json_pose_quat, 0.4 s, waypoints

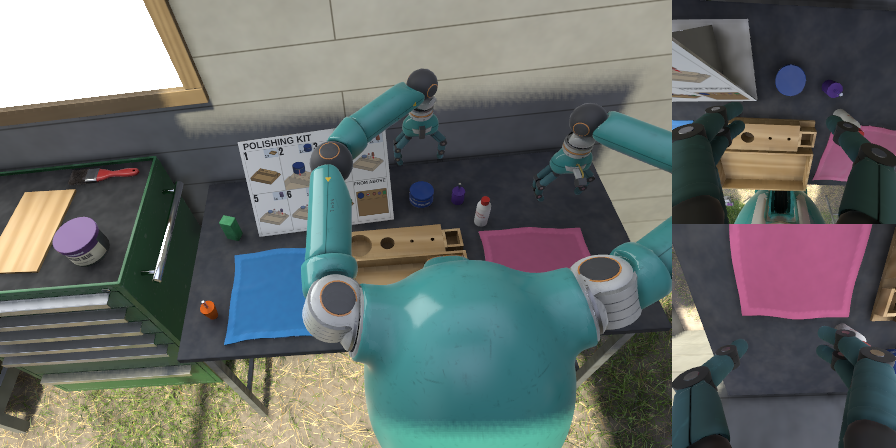R 409 -323 193, -1 0 -100, 0 100 0, 78, tips 0 -50 146, 12 45 147, -12 45 147. L 560 8 215, -1 0 -100, -1 -100 0, 93, tips 0 57 146, 12 -53 147, -12 -53 147. Base. Camera -321 149 1141, 59 8 -81, -2 -99 -12
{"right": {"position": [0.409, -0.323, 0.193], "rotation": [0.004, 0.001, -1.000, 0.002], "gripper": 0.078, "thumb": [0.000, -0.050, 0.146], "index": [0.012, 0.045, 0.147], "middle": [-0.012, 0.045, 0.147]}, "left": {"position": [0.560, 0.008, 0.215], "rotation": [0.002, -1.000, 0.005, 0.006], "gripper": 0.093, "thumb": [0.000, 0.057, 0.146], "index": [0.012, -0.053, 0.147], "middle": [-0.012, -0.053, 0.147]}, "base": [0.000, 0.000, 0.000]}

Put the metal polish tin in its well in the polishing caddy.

{"right": {"position": [0.410, -0.324, 0.191], "rotation": [0.002, 0.001, -1.000, 0.003], "gripper": 0.070, "thumb": [0.000, -0.045, 0.146], "index": [0.012, 0.042, 0.147], "middle": [-0.012, 0.042, 0.147]}, "left": {"position": [0.569, -0.008, 0.162], "rotation": [0.000, -1.000, 0.005, 0.003], "gripper": 0.092, "thumb": [0.000, 0.055, 0.146], "index": [0.012, -0.054, 0.147], "middle": [-0.012, -0.054, 0.147]}}
